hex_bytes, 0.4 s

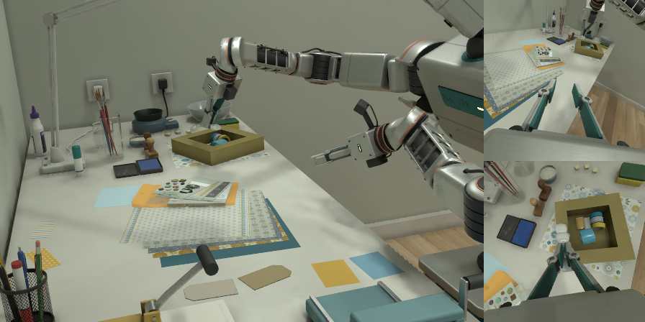R -133 473 1850, -36 85 37, 71 0 70, 6. L 173 464 1402, -64 41 66, 72 1 69, 40. Camera 605, -2 31 95, 100 6 0

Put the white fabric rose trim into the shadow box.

891931A5279981B899F39800800800800800800B84
